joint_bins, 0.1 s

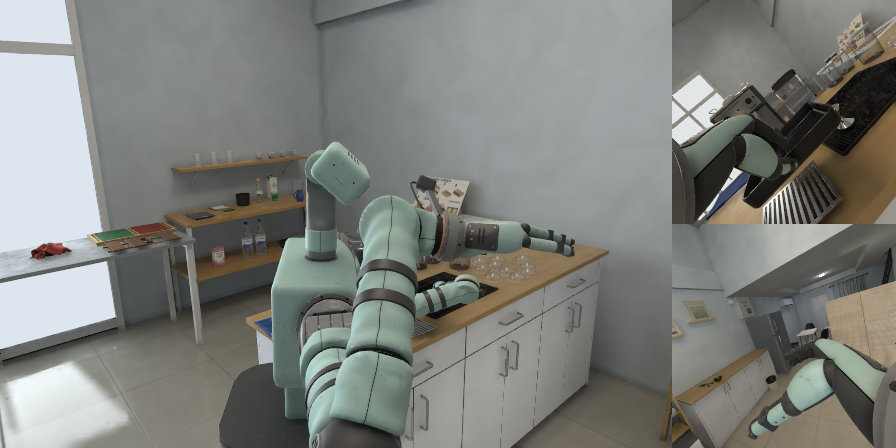R joints 6 92 65 142 -133 104 -89, 308 -297 593, 76 53 -38, 63 -76 19, 81, tips 13 -10 103, 18 89 104, 3 90 105. L joints 23 29 9 79 11 -140 143, 400 587 123, -10 47 -88, 41 -79 -46, 0, tips 13 -33 104, 20 -45 105, 6 -44 105. Torso joints 338. Base. Camera 29 -905 784, 1 97 -24, 100 -2 -3

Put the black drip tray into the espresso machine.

128 128 128 128 128 128 128 255 128 128 128 128 128 128 128 128 128 122 130 129 123 126 131 129 1 128 128 128 128 128 128 128 128 128 128 128 128 128
